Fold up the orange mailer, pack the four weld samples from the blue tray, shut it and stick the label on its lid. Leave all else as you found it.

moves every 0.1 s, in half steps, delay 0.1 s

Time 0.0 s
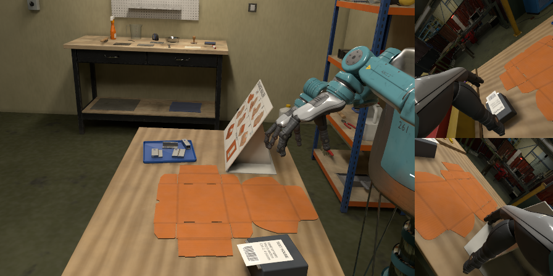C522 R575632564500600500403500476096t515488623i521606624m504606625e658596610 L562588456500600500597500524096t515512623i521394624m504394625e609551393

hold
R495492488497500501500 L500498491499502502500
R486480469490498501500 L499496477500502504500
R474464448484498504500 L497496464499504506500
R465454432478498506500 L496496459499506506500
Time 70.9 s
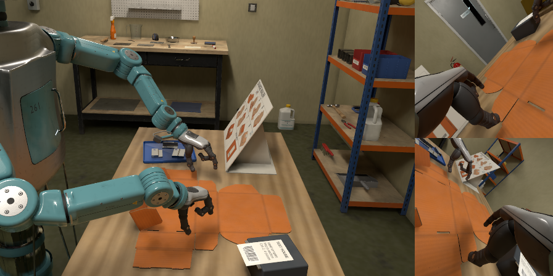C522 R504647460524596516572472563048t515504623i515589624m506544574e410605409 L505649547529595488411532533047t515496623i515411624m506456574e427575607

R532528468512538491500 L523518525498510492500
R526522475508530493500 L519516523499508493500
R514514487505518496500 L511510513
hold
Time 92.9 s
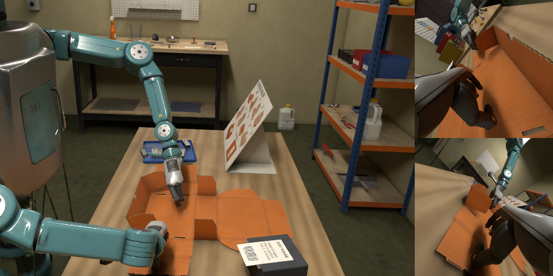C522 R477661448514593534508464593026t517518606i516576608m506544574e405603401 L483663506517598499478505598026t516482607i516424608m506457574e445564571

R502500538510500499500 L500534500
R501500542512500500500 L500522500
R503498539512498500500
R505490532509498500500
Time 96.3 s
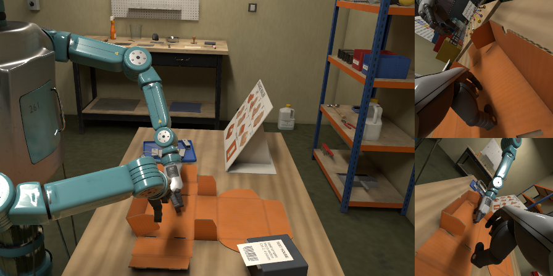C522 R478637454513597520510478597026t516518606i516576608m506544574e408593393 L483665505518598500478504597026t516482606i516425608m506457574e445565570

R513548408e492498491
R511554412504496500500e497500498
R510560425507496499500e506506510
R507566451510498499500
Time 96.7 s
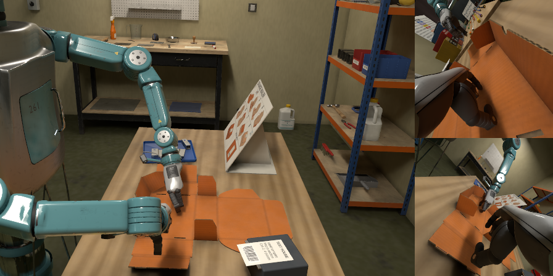C522 R479648437513596525507474596026t516518606i516576608m506544574e407594393 L483665506518598500478504597026t516482606i516425607m506457574e445565569

R507570476512498500500
R504562500512498500500
R504546516512500500500
R503528523507500499500 Lt499503503
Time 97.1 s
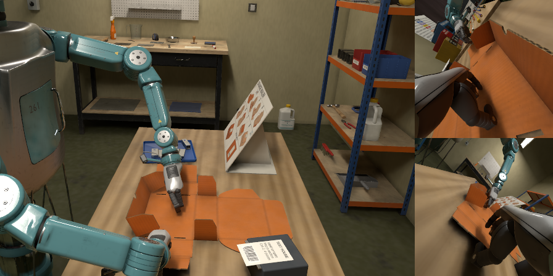C522 R480660435513593535506464593026t516518606i516576608m506544574e411598401 L483665506518598500478504597026t516482606i516425607m506457574e445565569

R505512528505500499500
R503502539504500500500
R502498545504500500500
R502496545507498499500 Li500499501
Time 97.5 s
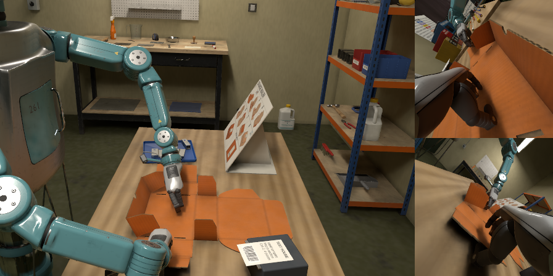C522 R480661443513591538505461592027t516518606i516576608m506544574e411601404 L483665506518598501478503597026t516482606i516425607m506457574e445565569

R502494540510498499500
R502486533509498500500
R502478529504500500500
R505472524496502500500
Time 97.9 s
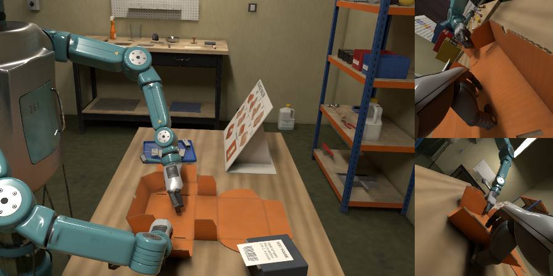C522 R480657450514589543504456590027t516518606i516576608m506544574e410602405 L483665505518598500478504597026t516482606i516425608m506457574e445565569

R505470524487502502500
R505468528483500502500 Lt498502503
R504468534480502503500e503480479
R502470540477502503500t500501500
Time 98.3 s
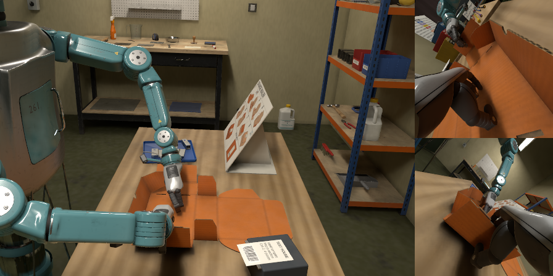C522 R480650454513594532506467594028t516517607i516576608m506544575e409599400 L483665505518598500478504597026t516482606i516425608m506457574e445565570

R502474545477502503500t500502500 Li499498500
R503478548480502503500m500499500
R505484540483502502500t501502500
R504500505
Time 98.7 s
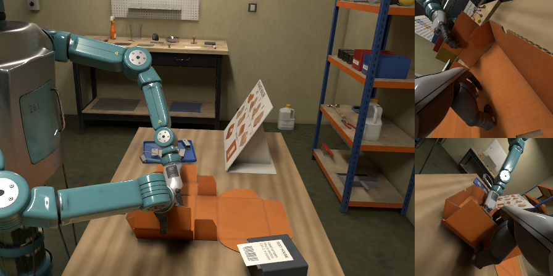C522 R480645462512598517508482598027t516517607i516576608m506544574e413596400 L483665505518598500478504597027t516482606i516424608m506457574e445565570

R504510465497500501500
R503496442t501502500 Lt499503503i499500500
R503470442504500500500 Li500501500
R504448461506500501500
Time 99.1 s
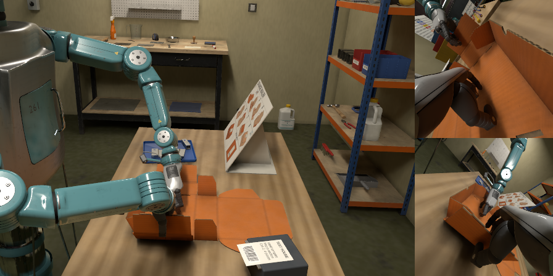C522 R480643453512598517508482598026t517519607i516576608m506543574e411594396 L483665505518598500478504597027t516482606i516424607m506457574e445565569

R503442483507498499500t500501499
R503460495t499500500
R503486499502500501500t499499500
hold
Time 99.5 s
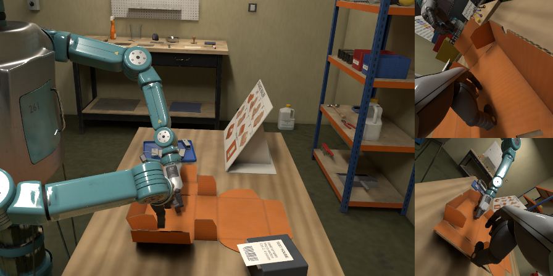C522 R480634451513597520507479598025t516519606i516576608m506543574e410591393 L483665505518598500478504597026t516482606i516424607m506457574e445565569

R504502500
Lt500503503
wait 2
L498494508i500501500
R504504505 L497466517
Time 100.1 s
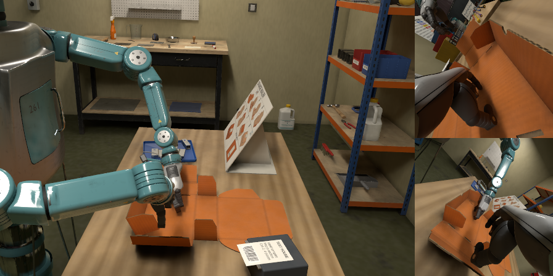C522 R480635451512597520507479597026t516519607i516576608m506543574e410591393 L483664506517598501478503598027t516482608i516425607m506457574e445564570

R506506531496506500500 L499440530493506501500t500502502
R505508560490510497500 L496430544490510501500t500499498
R506510575488512498500e519504523 L495432562486512504500t500498497
R508512576488514498500e524504527 L496440576485514505500i500499500
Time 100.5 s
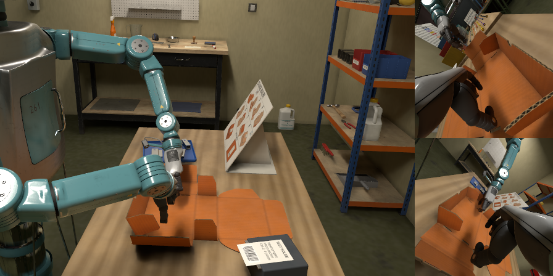C522 R482636461514598514513484598026t516519607i516576608m506543574e413592396 L482651515516598493484509598027t516483607i516425607m506457574e443557585

R509514574488514498500e525506533 L496452588485516505500t500499499
R506514575490514497500 L495466594486516504500
R507520573490512497500 L495486601489510503500
R506528570490510497500 L497504602492506502500
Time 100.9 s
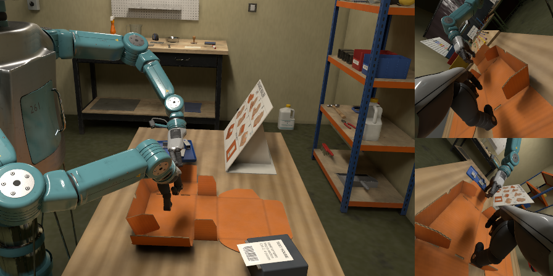C522 R484639476517599504522492597026t516519607i516576608m506543574e418594404 L481643534513598483493518598027t516482607i516424608m506457574e433559605

R506546566492508498500 L500520597495504501500
R505566560496506500500 L501532588495502501500
R502582554 L499544566495500501500
R499588543 L500554544493500501500
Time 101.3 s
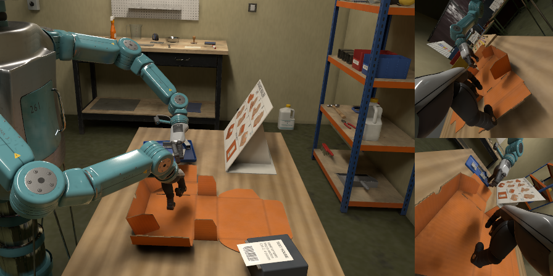C522 R485652489517599500527496596026t516519607i516576608m506543574e421599417 L481649552512597478495523597027t516482607i516424608m506457574e426567612

R499576527 L501562519494502499500
R499558511 L500562500492502498500
R501542503 L500542468480502498500
R500534500 L499518442471502498500
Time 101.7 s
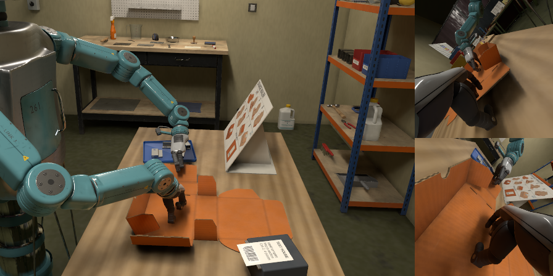C522 R485664493517599500527495596026t516519606i516576608m506543574e420603423 L481660552512594469497532595027t516482607i516424608m506457574e425579606

R498526499 L500504440473502499500
L502498455482500499500
L503488467491500500500
L501476473
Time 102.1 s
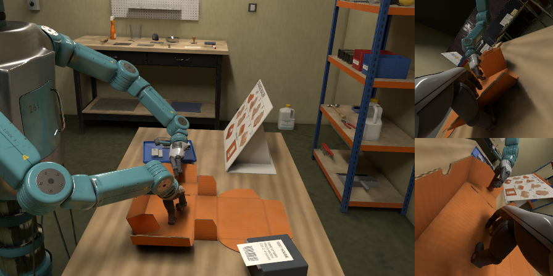C522 R485665493518598499527496596026t516519606i516576608m506543574e420603424 L481659541513589456498544590027t516482607i516424608m506457574e425584603

Rt500499501 L502468476504500500500
L504468477511500501500t501499500
L504468472517498503500
L503468467521498503500
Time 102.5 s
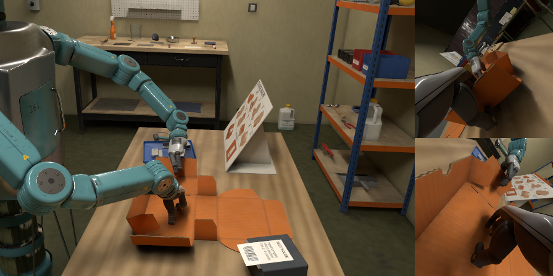C522 R485665493518598499527496596026t516518606i516575607m506543574e420603424 L481652537513592463497538592028t517483607i516424608m506457574e427577605

L502468460524498502500t500498499
L503472454524498502500
L502476453521498503500t500497499
L501482462519498504500
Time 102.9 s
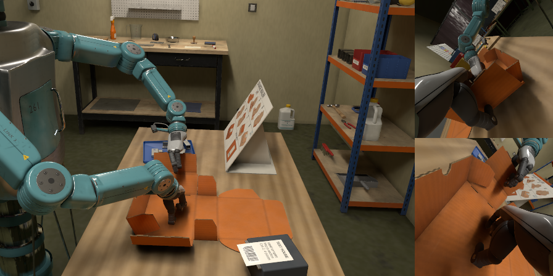C522 R485665493518598499527496596026t516518606i516575607m506543574e420603424 L481646529512597479495522597027t516482606i516424608m506457574e434564602

L504498498
L504508537504500500500
L504496562500500500500t500499500
L503470559496500500500
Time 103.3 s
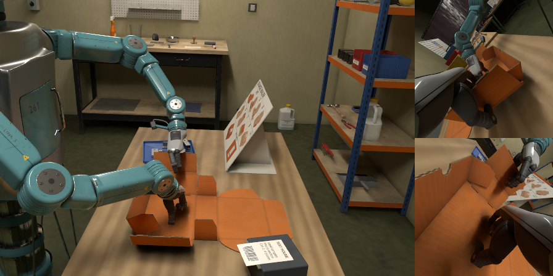C522 R485665493518598499527496596026t516518606i516575607m506543574e420603424 L481645534512598484495517598025t516481606i516424608m506457574e434561603

L503448539493500501500
R497526498 L508440514493500501500t500501500
Rt500499502 L536460489502498501500
L564488468511494501500
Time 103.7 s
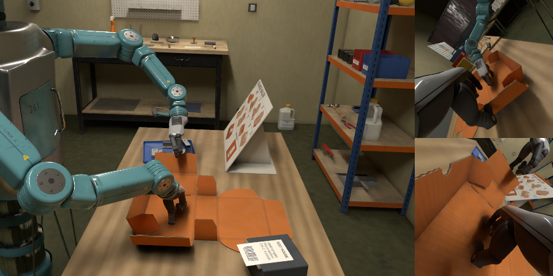C522 R485665493518598499527496596026t516519606i516575607m506543574e420603424 L483634538512597481494520598026t516481606i516424608m506457574e431555607

L581506459517492503500
L581508459517490503500
L580506460515490502500
L576508463515492502500
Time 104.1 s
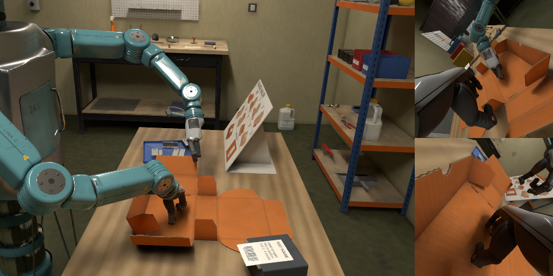C522 R485665493518598499527496596026t516519606i516575607m506543574e420603424 L499635530511599492487509599026t516481606i516424608m506457574e442555589

L561518470513494501500
L542526478509494500500
L522536490
Rt501498502 L509540496
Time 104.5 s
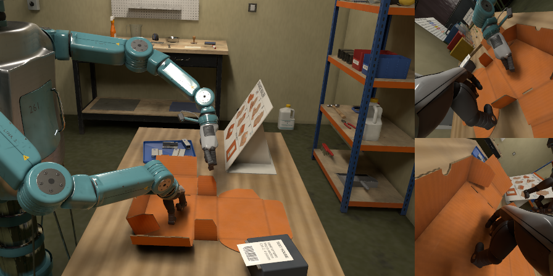C522 R485665493518598499527496596026t516519606i516575607m506543574e420603424 L508640525510599500484502599026t516481606i516424608m506457574e445561575

L504528500
hold
hold
Rt500498502
hold
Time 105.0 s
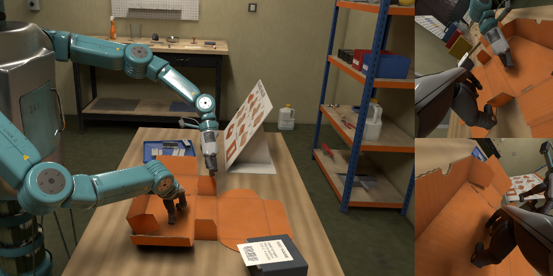C522 R485665493518598499527496596026t516518606i516575608m506543574e420603424 L508643525511599500484502599026t516481606i516424608m506457574e445563574

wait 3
L506504501
hold
L505504499
hold
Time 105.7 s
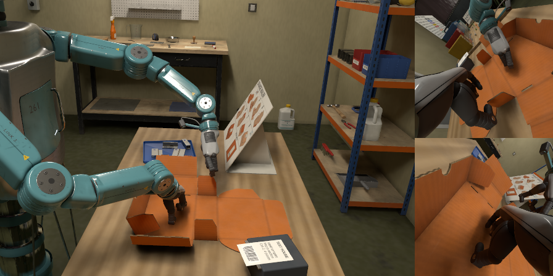C522 R485665493518598499527496596026t516518606i516575608m506543574e420603424 L509643525511599500484502599026t516481606i516424608m506457574e445564573

hold
hold
Rt500498503 L503520502t500496500i500505500
L504536505
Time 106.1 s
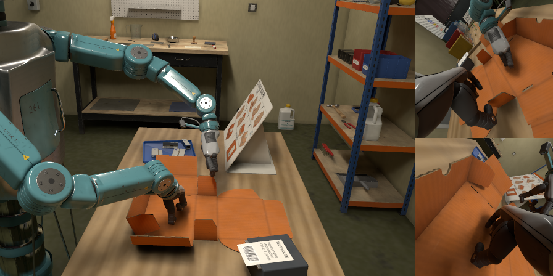C522 R485665493518598499527496596026t516518606i516575608m506543574e420603424 L509644525511599500484502599025t516481606i516425608m506457574e445565572

L505542503i501505500
L504534500t501498500i501505500
L503532499i501505500
L503530499i500505500
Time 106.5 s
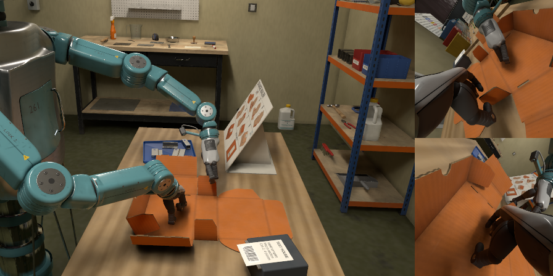C522 R485664493517598499527496596026t516518606i516575608m506543574e420603424 L509652526511599499484502599017t517477606i517432608m506457574e443572567

Lt500497500i500505500
L504508500t500496500i500505500
Lt500496500i500505500
Lt501496500i501505500
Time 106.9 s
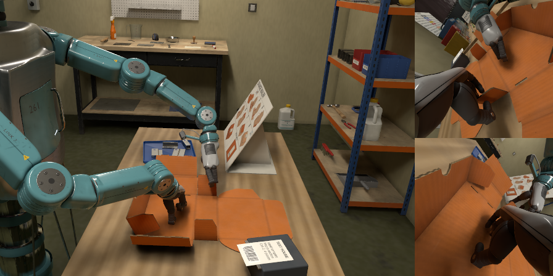C522 R485664493518598499527496596026t516518606i516575608m506543574e420603424 L509654526511599499484502599011t517473606i518438608m506457574e443575565

Lt501496500i501505500
Lt501496500i501505500
L503504502t500496500i500505500
Ri499501500 Lt500496500i500505500
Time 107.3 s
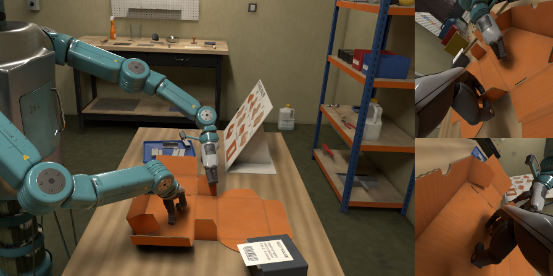C522 R485664493518598499527496596026t516518606i516575608m506543574e420603424 L509654526511599500484502599003t518469606i519444608m506457574e443575565

Rt501498503 L503504499t500496500i501505500
Lt500496500
Lt500498498i500502498
Lt501494496i501505496m500500497
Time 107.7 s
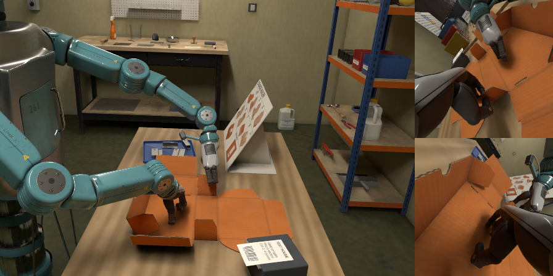C522 R485664493518598499527497596026t516518606i516576608m506543574e420603424 L509654526511599500484502599000t518466606i519449607m506456574e443575565

Lt502489493i502509493
Lt501488493i502509493m500500497
Lt501486493i502511493m500500497
L503500499m500500497
Ri500499500 L502496497499500497500m500500497
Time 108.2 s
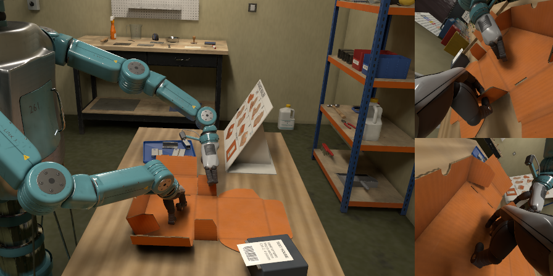C522 R485664493517598499527497596027t516518606i516576608m506543574e420603424 L509654525511599499484502599000t518465606i520449606m506455571e443575565

L500492496500500496500i502511493m500500497
L493490496501500494500m500500497
L486486497500500491500
L479484497499498490500
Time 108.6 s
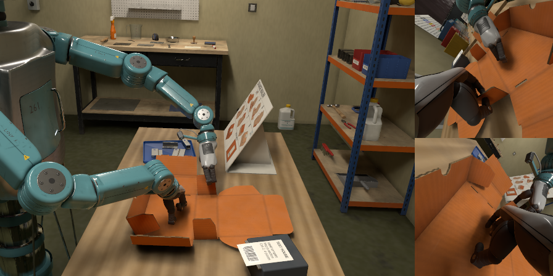C522 R485664493517598499527497596026t516518606i516575608m506543574e420603424 L507652525516599500485502599000t517465607i520450607m506454569e444569573

Rt500499503 L473486499499498490500m500500497
L470488497499500490500
L468492496499500490500t503485490m500500497
L466496495499500490500
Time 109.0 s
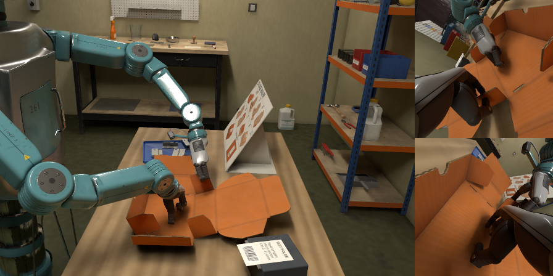C522 R485664493517599499527497596026t517518606i516575608m506543574e420603424 L502650524524597500484504599000t517465607i520451607m506453566e443562582

L466502495499500490500
L465508496499500490500t503483490i503512492m500501498
Rt498499503 L465512496500500491500
L465518496500502491500
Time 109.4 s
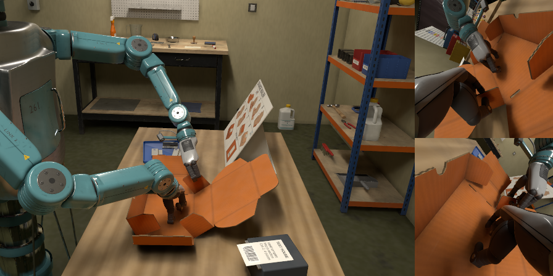C522 R485664494517598499527497596026t517518606i516575608m506543574e420603424 L496650523533595499484507599000t516464606i519450607m506454564e442558587

L470522497501502494500t504484491i503513491m500501498
hold
Rt498498503i500501500 L491518500502500501500
hold
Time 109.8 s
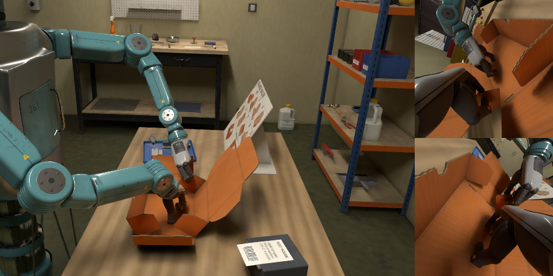C522 R485664494517598499527497596026t517518606i516575607m506543574e420603424 L492650523537593499484507599000t516464606i519450608m506455562e442557588

hold
Rt498498503 L493514501501498507500
L487514499500494509500
L482518499500494504500
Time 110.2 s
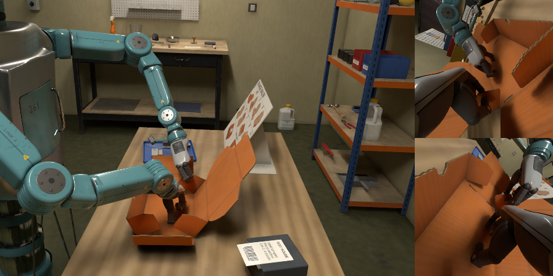C522 R485665494517599499527497596026t517518606i516576607m506543574e420603424 L491651523534594500482507598000t516464606i519450608m506455562e442556587

Rt497498503 L478522502501498498500
L477526501503500495500
Rt497498504 L478530502501502494500
L481532501501502494500
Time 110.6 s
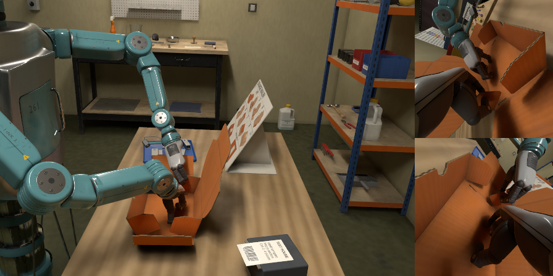C522 R484665494517598499527496596026t516519606i516576607m506543574e420603424 L487653523538592500481508598000t516463606i519450608m506455562e442557588

L485532503501500494500
L492524502
L499516502
Lt503485493i503514489
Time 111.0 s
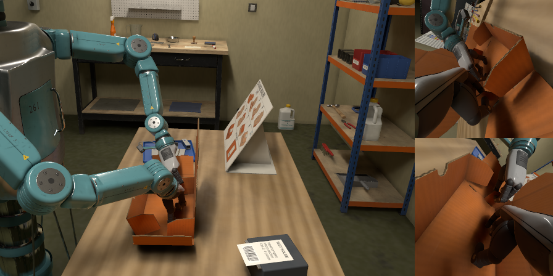C522 R484664494517598499527497596026t516518606i516576607m506543574e420603424 L484656523542591501481508598000t517463606i519450608m506455562e442559588

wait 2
R502512492
R502496492
R503470495
R501452498t499497501
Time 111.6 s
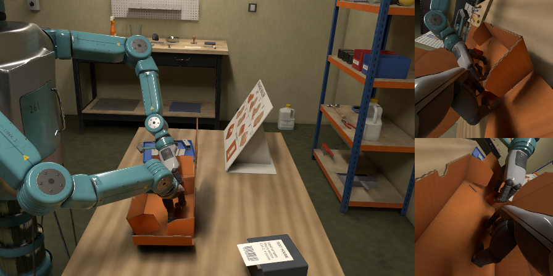C522 R484663493517599499527497596027t514518609i516576607m506543574e420603423 L484656523541591500481508598000t517463606i520450608m506455562e442558588

R500462500t502500498
R501486498t502501497
R503498499500500500500
hold
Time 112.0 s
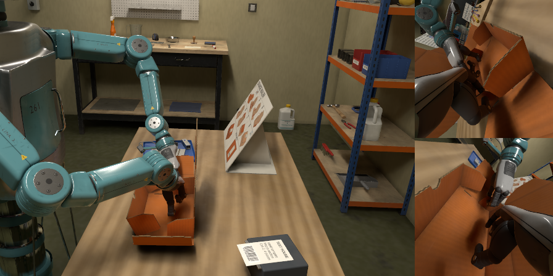C522 R484657493517599500527496596027t516518608i516576607m506543574e421601421 L485656523541591501481508598000t517463606i520450608m506455562e442559588

hold
hold
R499502502
R497500501
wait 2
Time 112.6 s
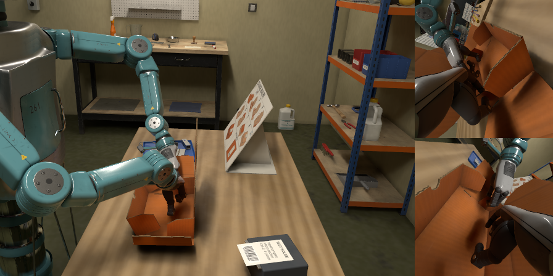C522 R484657493517598499527496596027t516518607i516576607m506543574e421601420 L485656523541591501481508598000t517463606i520450608m506455562e442559588

hold
Ri500501502
Rt502496507i499507510
Rt502486515i498518516
Rt499476515i499523513
Rt498476509i501517506 Lt504486493i503514488
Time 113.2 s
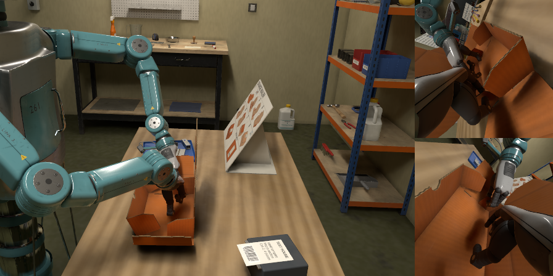C522 R484657493517598499527496596043t518509618i514590622m506543574e421601420 L485656523541591501481508598000t517463606i520450608m506455562e442559588

Rt501485502
Rt499493499i500505499
Rt499497499
Ri500503499
